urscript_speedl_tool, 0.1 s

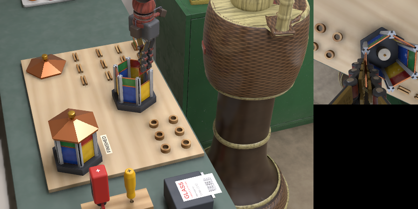R -42 1015 1406, -1 100 0, -74 0 67, 2. Base. Camera 2111, 0 65 76, 100 0 0

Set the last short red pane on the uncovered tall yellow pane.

speedl(in_tool([0.003, 0.004, 0.028, 0.00, 0.00, 0.00]), a=5)
rq_move(255)
set_base([0.000, 0.000, 0.00])
